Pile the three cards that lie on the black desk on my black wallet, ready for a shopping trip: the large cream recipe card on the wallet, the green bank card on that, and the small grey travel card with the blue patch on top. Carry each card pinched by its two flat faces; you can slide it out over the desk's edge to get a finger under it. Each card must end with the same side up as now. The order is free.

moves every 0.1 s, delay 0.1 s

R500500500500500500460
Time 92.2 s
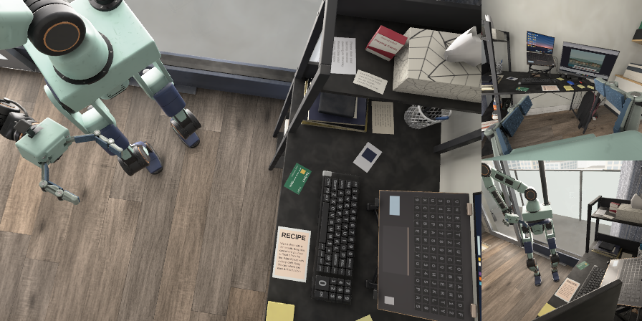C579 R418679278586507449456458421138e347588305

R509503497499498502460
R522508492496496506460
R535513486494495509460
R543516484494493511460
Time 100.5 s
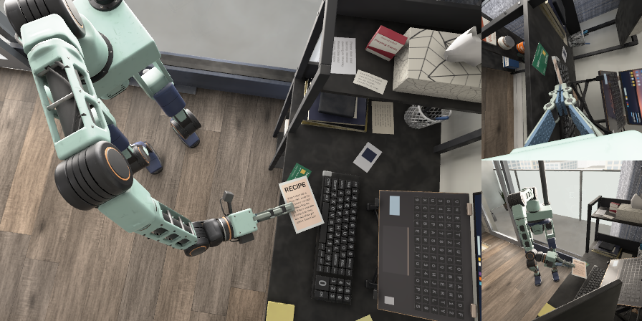C579 R532728262588534533531406513000e440628270

R524489548498474503500e537499523
R528487545497475503500
R531486543497475503500
R532486540496475503500
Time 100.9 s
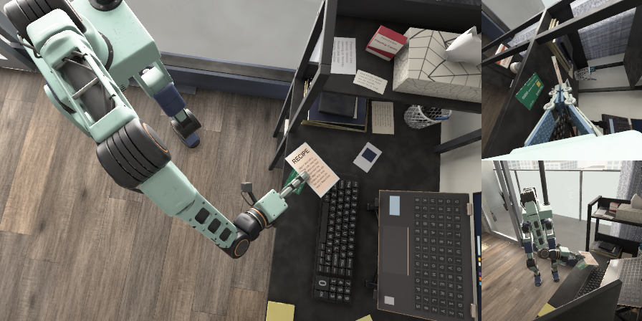C579 R544722282567540563529408528000e455628279

R532487541496476502500
R529490543497483502500
R526493545498490501500
R525494547499493500500
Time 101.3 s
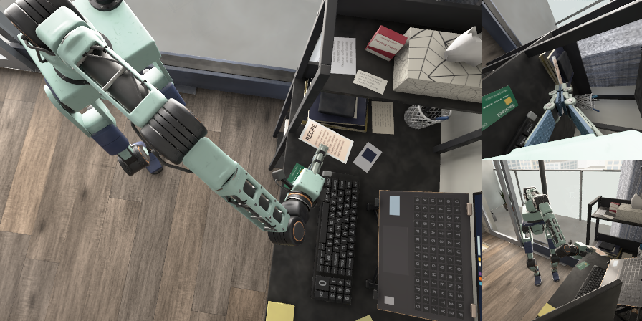C579 R557718301542547578523412541000e470636290

R523496549499493500500
R522498549499493500500
R521498547498493500500
R518498539499494500500
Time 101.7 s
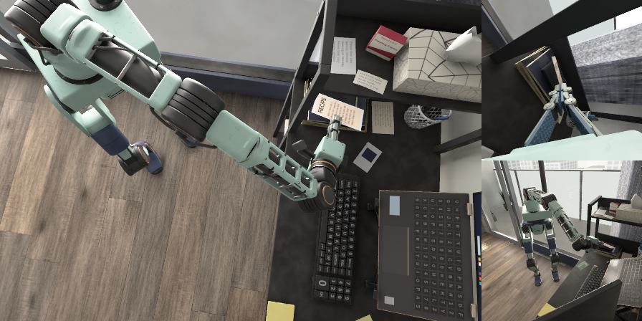C579 R568716322533549581518413545000e478637301

R513498529499496500500
R506499515
R502499504500500500500
R500499500
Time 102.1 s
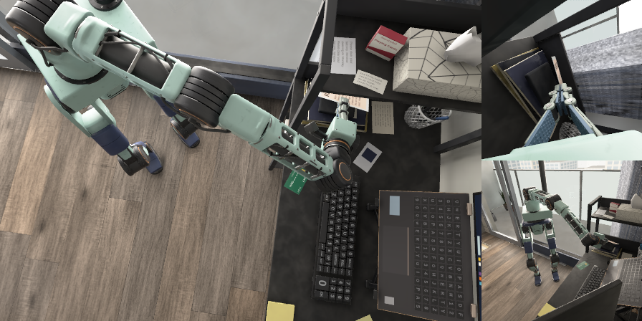C579 R573716332528550582516414548000e483640308

hold
R500501500
R500506500
R500511501
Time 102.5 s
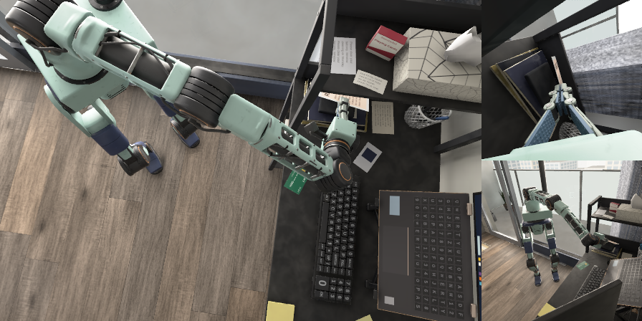C579 R573716332528550582516413547000e483640308

R501511502
R501508501500500500514
R500505500
hold
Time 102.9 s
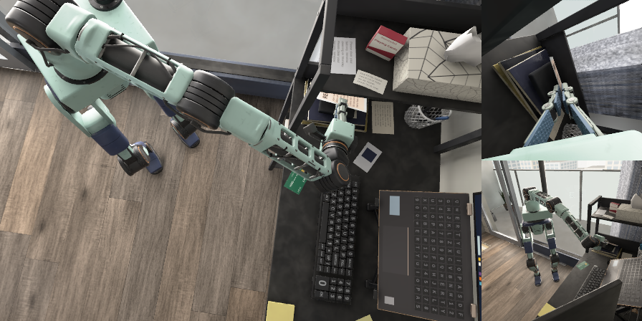C579 R573720333528550582516413547011e483645309

R500500500
hold
hold
hold
R499508496497500501500
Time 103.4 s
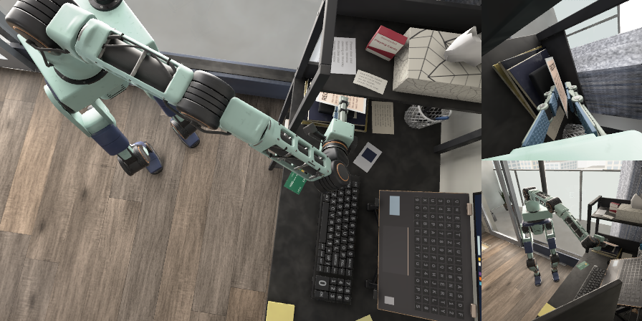C579 R573720333528550582516413547020e483645309

R497515491493500502500
R496514488494500502500
R496508486496500501500
R496503486
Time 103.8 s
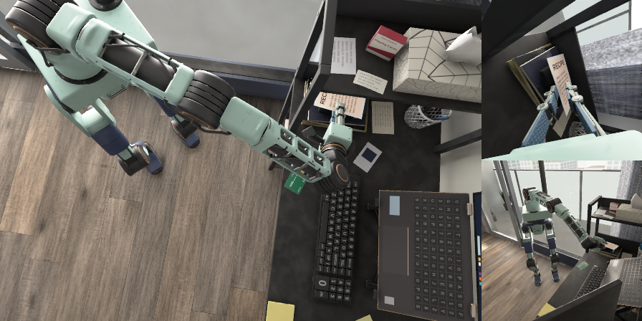C579 R572725329527557578518418554020e483645309

R496499485
R495496484
R494494481500500501480
R494495474498503501500
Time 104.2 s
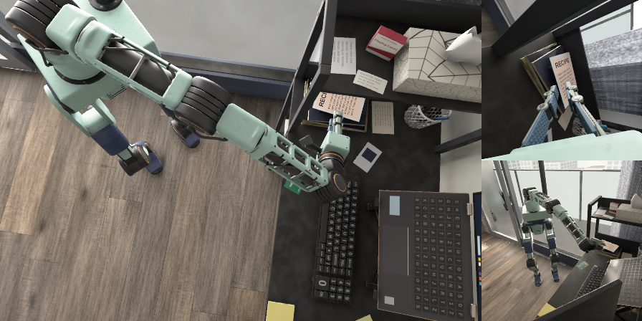C579 R569724322527557577518418554020e481647307

R493499468495506502500e497481492
R490501460493508503500
R485506456493510503500
R476512457493511504500
